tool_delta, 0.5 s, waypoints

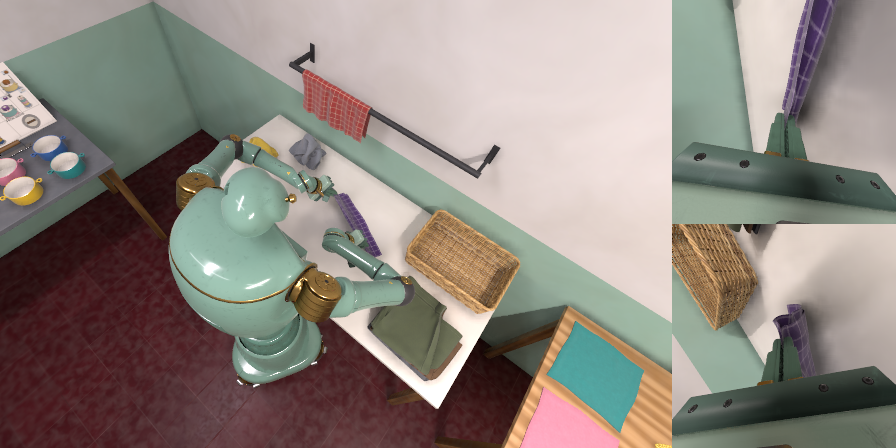R 184 1178 608, 63 71 30, -65 70 -30, 2. L 58 1180 863, 62 72 29, -66 69 -31, 2. Base. Camera 1288, 5 86 51, 100 -6 0

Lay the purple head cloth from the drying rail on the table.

R501576495497500500498 L499576495497499501498 B500500500
